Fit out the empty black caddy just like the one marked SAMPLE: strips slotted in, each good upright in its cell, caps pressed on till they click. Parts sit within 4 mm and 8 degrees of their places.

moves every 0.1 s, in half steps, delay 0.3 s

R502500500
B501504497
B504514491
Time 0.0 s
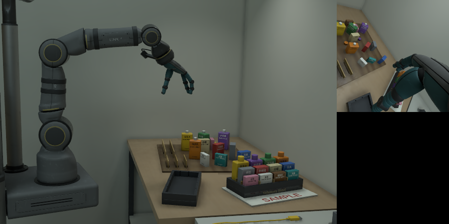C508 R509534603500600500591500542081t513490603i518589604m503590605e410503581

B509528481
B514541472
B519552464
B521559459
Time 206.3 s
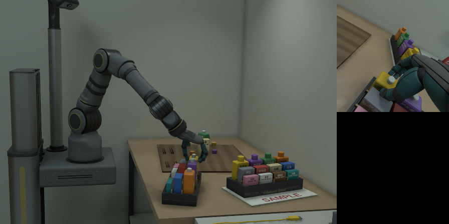C508 R525589588505597526599499486033t513516604i517561605m503562605e446510626

R502498500t500499500m500501500
R502484500
R503468504t500501500
R505454520498492500500t500502500
R508450541496482501500
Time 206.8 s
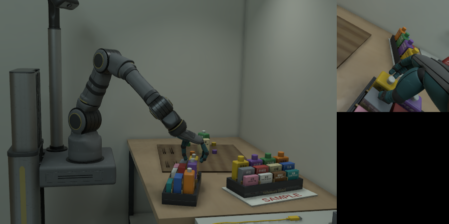C508 R525589588505597526599499486042t513511604i518566605m503565605e446510626

R512458567494470501500
R515468589492462501500
R519478602490458501500
R519484606490456499500
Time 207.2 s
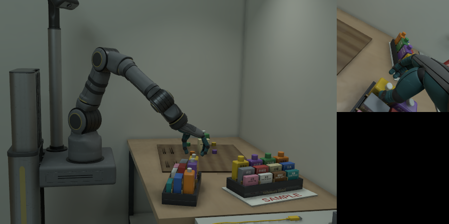C508 R526582592503597524600499492040t513513604i518566605m503566605e443508629

R519488606492454497500
R519490604492454497500
R519490606492454497500
R519492606492456497500
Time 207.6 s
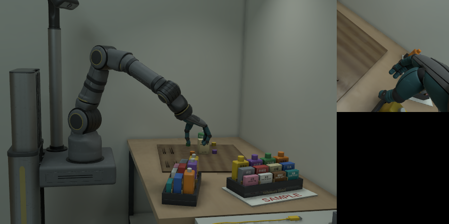C508 R528578609498598519599499516040t513513604i518566605m503566605e442507633

R517494607491456495500
R517496607491456495500
R517498605491454493500
R517498605493454493500
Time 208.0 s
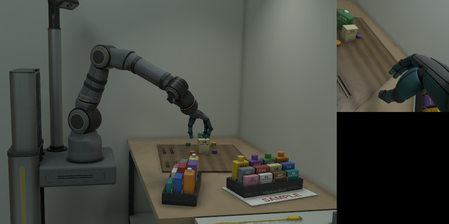C508 R531577625495599513592499539040t513513604i518566605m503566605e442507636

R517500605493454493500
R517500605493456493500
R517502605495456493500
R517502605495456493500
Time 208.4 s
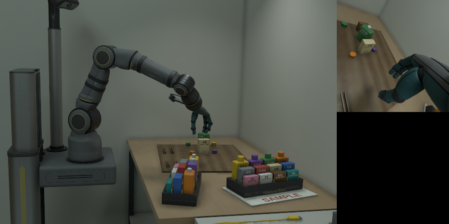C508 R534576645497600506576499565040t513513604i518566605m503566605e445508639

R517504605495454493500
R517504605495456491500
R515506605497456490500
R517506603499456490500
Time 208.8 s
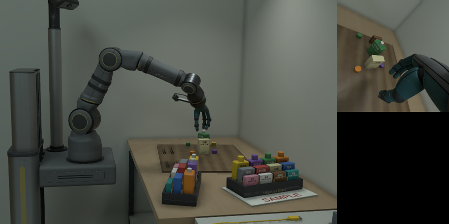C508 R537577663500600502556499583040t513513604i518566605m503566605e450510641

R517508603499454490500
R517510603499454490500
R515514603499456490500
R515514603501456490500
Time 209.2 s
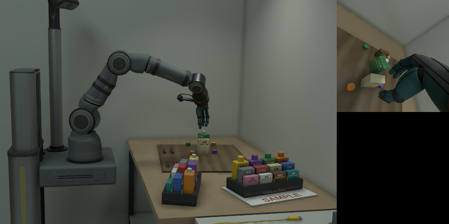C508 R540578681505600500532499595040t513513604i518566605m503566605e458514644

R517518603500456488500
R517524603501456490500
R516536597501458490500
R512546585503462492500
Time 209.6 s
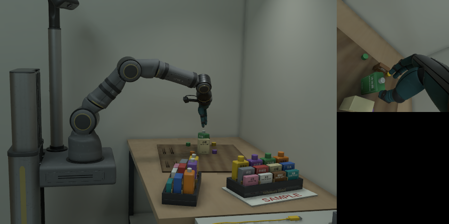C508 R542580697510600500509499600040t513513604i518566605m503566605e465519648

R508556557503474493500
R504558528
R501544508
hold
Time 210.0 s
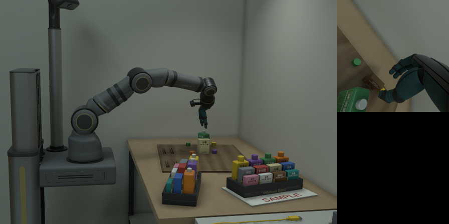C508 R545586715515599504481498598040t513513604i518566605m503566605e475534657

hold
hold
hold
hold
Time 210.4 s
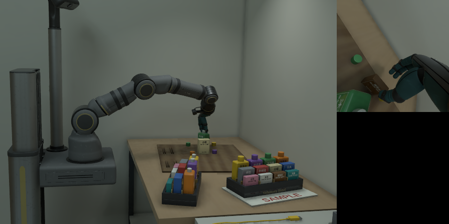C508 R546593718516599506478498597040t513513604i518566605m503566605e477536658

hold
R499498496
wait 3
R500508500t500503500i500497500m500497500
R500518500498498498500t500505500i500495500m500495500
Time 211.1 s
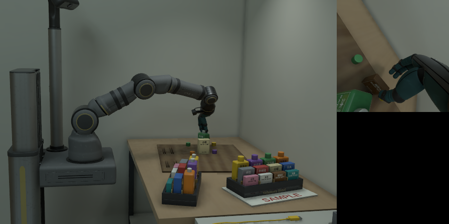C508 R545593717516599506478498598040t513513604i518566605m503566605e476536657

R500524498i500495500m500495500
R502524498t500504500i500496500m500496500
R502522498m500499500
R500522500t499501500m500499500
Rt500502500i500498500m500498500
